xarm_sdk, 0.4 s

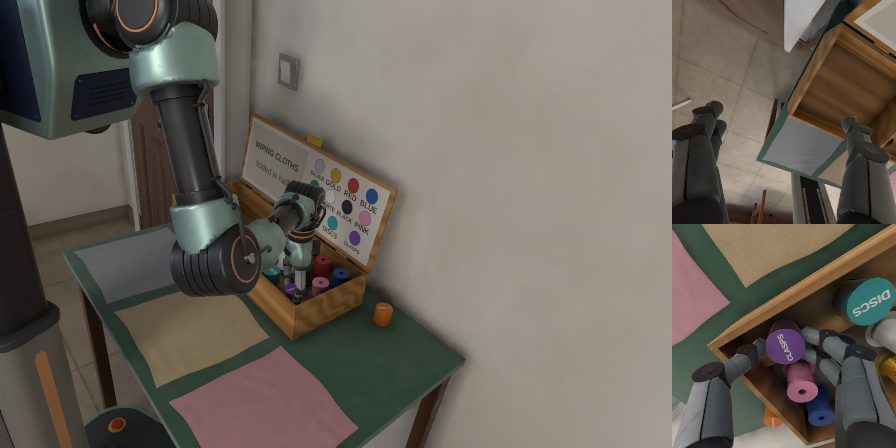R 315 -340 86, 0 0 -100, 77 64 1, 34, tips 0 -26 145, 12 26 146, -12 25 146. L 559 188 258, 0 0 -100, 0 -100 0, 126, tips 0 75 145, 12 -74 147, -12 -74 147. Base. Camera -405 -691 736, 81 31 -50, 42 -90 13
right.set_servo_cartesian([314.6, -340.2, 86.4, 179.7, 0.0, 129.9])
right.set_gripper_position(232)
right.move_thumb(0.0, -25.8, 145.2)
right.move_index(11.5, 26.5, 146.5)
right.move_middle(-11.5, 24.9, 146.3)
left.set_servo_cartesian([558.6, 188.3, 257.8, -180.0, 0.1, 0.0])
left.set_gripper_position(850)
left.move_thumb(0.0, 75.1, 145.4)
left.move_index(11.5, -74.1, 146.5)
left.move_middle(-11.5, -74.1, 146.5)
base.move(0.0, 0.0, 0.0)

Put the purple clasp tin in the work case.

right.set_servo_cartesian([314.6, -340.3, 83.2, 179.7, 0.0, 129.9])
right.set_gripper_position(134)
right.move_thumb(0.0, -16.1, 142.2)
right.move_index(11.5, 18.6, 144.4)
right.move_middle(-11.5, 17.9, 144.8)
left.set_servo_cartesian([558.7, 188.1, 257.8, -180.0, 0.2, 0.0])
